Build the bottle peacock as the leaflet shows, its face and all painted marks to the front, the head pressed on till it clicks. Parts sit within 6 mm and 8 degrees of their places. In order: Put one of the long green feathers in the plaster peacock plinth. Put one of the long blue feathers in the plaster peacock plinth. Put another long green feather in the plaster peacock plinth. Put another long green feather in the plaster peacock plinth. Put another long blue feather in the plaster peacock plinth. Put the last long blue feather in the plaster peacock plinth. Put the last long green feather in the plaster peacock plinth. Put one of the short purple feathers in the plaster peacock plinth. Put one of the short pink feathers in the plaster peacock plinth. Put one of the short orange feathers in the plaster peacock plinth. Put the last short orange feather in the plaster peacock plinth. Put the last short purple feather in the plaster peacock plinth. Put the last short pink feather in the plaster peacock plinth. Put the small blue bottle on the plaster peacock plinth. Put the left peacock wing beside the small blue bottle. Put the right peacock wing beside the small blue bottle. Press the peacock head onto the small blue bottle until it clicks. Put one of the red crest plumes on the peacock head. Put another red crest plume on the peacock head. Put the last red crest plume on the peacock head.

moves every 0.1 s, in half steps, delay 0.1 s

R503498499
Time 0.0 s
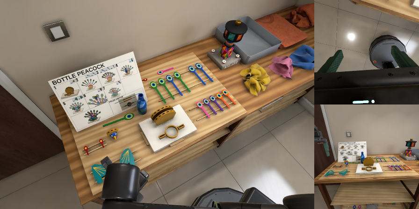C558 R478672268500600500566500575110e565590246

B503498497
B511493490
B522485480
B532478470
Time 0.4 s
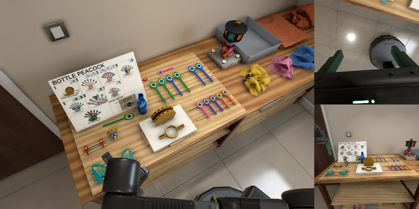C558 R478672273500600501568499573110e565590248

B539472462
B545468456
B549465453
B550464452
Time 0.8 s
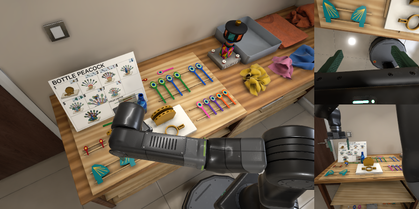C558 R480672313500600500576500565110e563590275

B549465452
R503498499 B546467455
B541471460
B534476467
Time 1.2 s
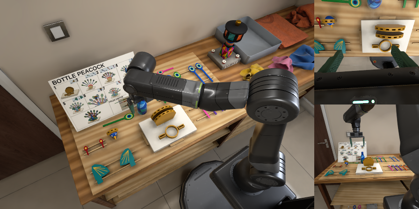C558 R487672359500600500585500553110e564590309

B525483476
B514490486
hold
hold
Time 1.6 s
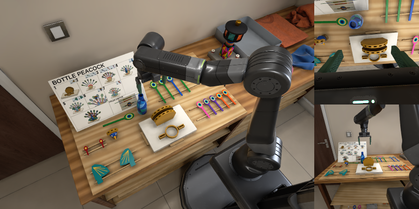C558 R493672379500600500588500547110e567590327

hold
hold
hold
hold
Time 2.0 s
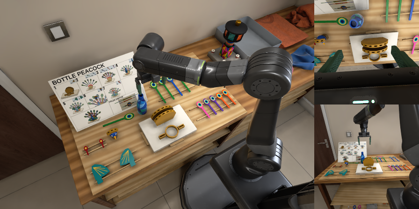C558 R493672377500600500588500548110e567590327

hold
R506508515498502499500
R510518531496502495500
R512532552492504493500
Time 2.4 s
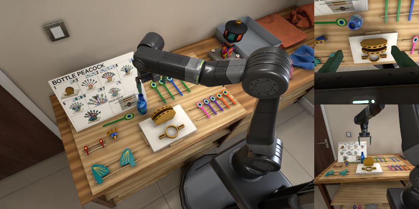C558 R494674380501600499588499547110e566591328

R516540571490506494461
R517550580488504493500
R517554580486502492460
R519562577483498493500
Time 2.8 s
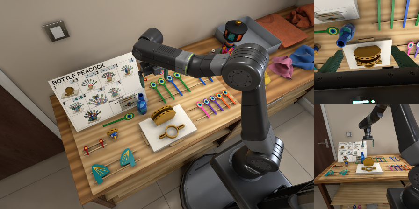C558 R496684396507599490590498544110e559597339

R522566572481496494460
R523568561482496492460
R523566549482498492463
R520554530485498494500
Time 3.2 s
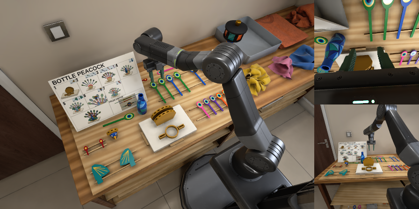C558 R500699411513596476588499547037e550610356

R517538514491498495500
R508518502
R504504500498500499500
R503498499
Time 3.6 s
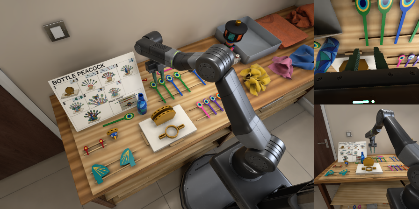C558 R503706414516594470588500547032e547618363

hold
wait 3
R504496497
hold
hold
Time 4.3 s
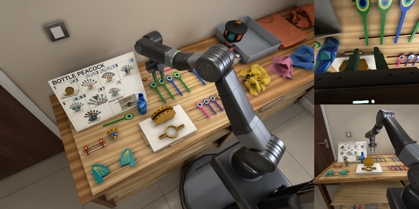C558 R503706414516594470588500547032e547618363

hold
R504516493500500500489
R508538486
R512560479
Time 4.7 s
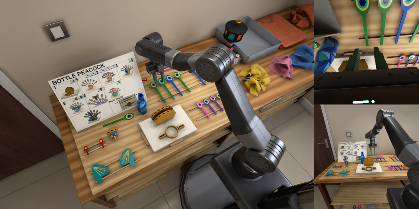C558 R503709413517594470588500547032e547618363

R515574474
R515576474502498501500
R514570476
R511554481
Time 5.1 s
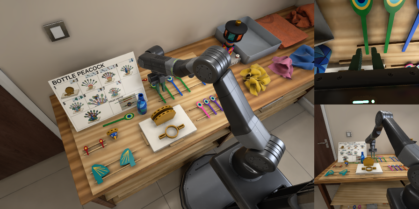C558 R506725408517594470588500548021e545620363

R508538486
R505518491
hold
hold
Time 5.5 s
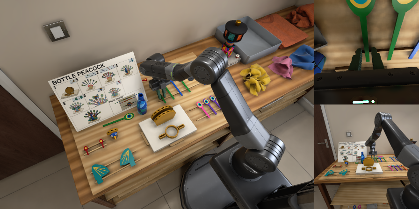C558 R507732405517594470588500548021e544622363

R503498499500500500479
hold
hold
hold
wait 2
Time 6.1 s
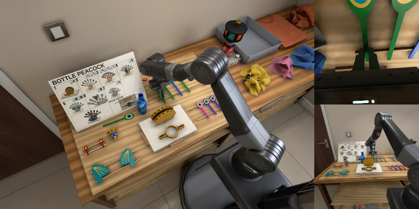C558 R507732405517594470588500548009e544622363

R502496501
R502480501502500501500
R503460499506500497500
R505436491520500488500
R503418483537500479500
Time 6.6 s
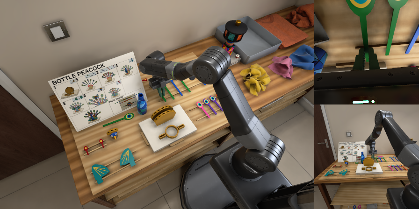C558 R508726405519595474588496548009e545619362

R497410473549496474500
R489414466556492474500
R483422461558490478500
R476430457558486482500
